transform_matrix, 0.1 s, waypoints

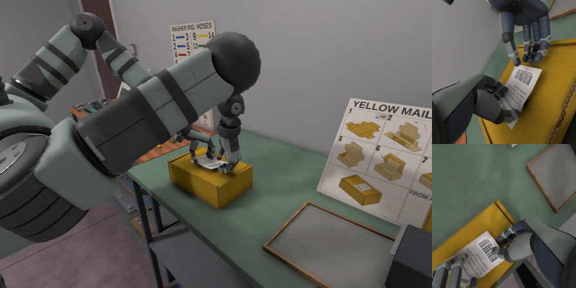R 514 -60 957, -3 70 -71, 2 -71 -71, 13, tips 13 26 105, 18 52 105, 3 52 105, -11 53 102. L 508 27 941, 1 -1 -100, -96 27 -1, 41, tips 12 -13 105, 18 -68 105, 3 -65 105, -11 -66 102. Base. Camera 71 -545 1317, 60 69 -41, 73 -68 -6
right matrix: 0.999 0.021 -0.027 0.514 0.034 -0.709 0.705 -0.060 -0.004 -0.705 -0.709 0.957; gripper: 0.013; thumb: 0.013 0.026 0.105; index: 0.018 0.052 0.105; middle: 0.003 0.052 0.105; ring: -0.011 0.053 0.102
left matrix: -0.269 -0.963 0.012 0.508 -0.963 0.269 -0.010 0.027 0.007 -0.014 -1.000 0.941; gripper: 0.041; thumb: 0.012 -0.013 0.105; index: 0.018 -0.068 0.105; middle: 0.003 -0.065 0.105; ring: -0.011 -0.066 0.102
base: 0.000 0.000 0.000

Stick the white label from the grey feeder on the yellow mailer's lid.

right matrix: 0.999 0.027 -0.032 0.517 0.042 -0.708 0.705 -0.116 -0.004 -0.705 -0.709 0.970; index: 0.017 0.052 0.105
left matrix: -0.270 -0.963 0.001 0.507 -0.963 0.270 -0.006 0.029 0.005 -0.003 -1.000 0.936; thumb: 0.013 -0.014 0.105; index: 0.017 -0.066 0.105; middle: 0.003 -0.066 0.106
